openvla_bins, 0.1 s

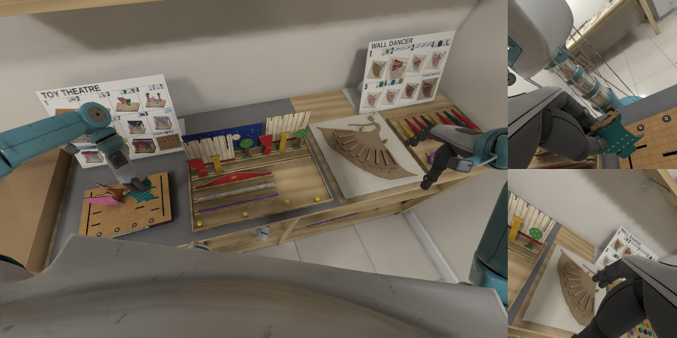R 380 -16 467, 0 51 86, 12 -86 50, 96, tips 15 -12 123, 21 106 124, 4 106 125. L -346 56 618, 7 56 83, -62 -63 48, 0, tips 16 -39 124, 23 -52 126, 5 -53 125. Base. Head 7 60. Camera 1469, 0 -51 -86

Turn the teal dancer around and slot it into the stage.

128 128 128 128 128 128 255 128 128 128 128 128 128 128 128 128 120 132 127 128 135 141 0 128 128 128 128 128 128 128 128 128 128 128 128 128 128
